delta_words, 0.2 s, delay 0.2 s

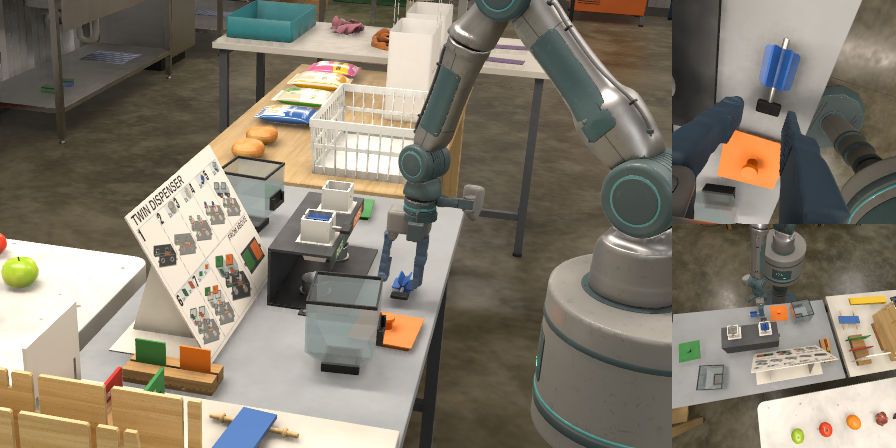R 190 828 1732, -1 100 -2, 97 1 -23, 50. Base. Camera 888, 2 38 92, 100 -4 0

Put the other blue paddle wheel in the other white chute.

R left 3 down 33 tipaway 1 tipright 1 B500500500
